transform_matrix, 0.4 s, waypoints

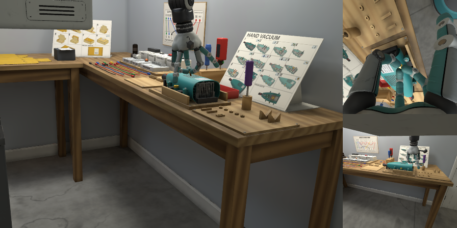R 594 166 977, 20 -2 -98, -23 97 -6, 7, tips 0 -11 132, 104 -34 136, 7 9 132, -7 9 132, -104 -34 136. Base. Camera -69 -916 1179, 46 84 -27, 88 -47 4
matrix: -0.954 -0.226 0.195 0.594 -0.234 0.972 -0.017 0.166 -0.186 -0.061 -0.981 0.977; gripper: 0.007; thumb: 0.000 -0.011 0.132; index: 0.104 -0.034 0.136; middle: 0.007 0.009 0.132; ring: -0.007 0.009 0.132; little: -0.104 -0.034 0.136
base: 0.000 0.000 0.000

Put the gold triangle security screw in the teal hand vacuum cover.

matrix: -0.953 -0.231 0.197 0.588 -0.238 0.971 -0.014 0.244 -0.188 -0.060 -0.980 0.960; gripper: 0.005; middle: 0.006 0.009 0.131; ring: -0.006 0.008 0.131; little: -0.103 -0.034 0.136
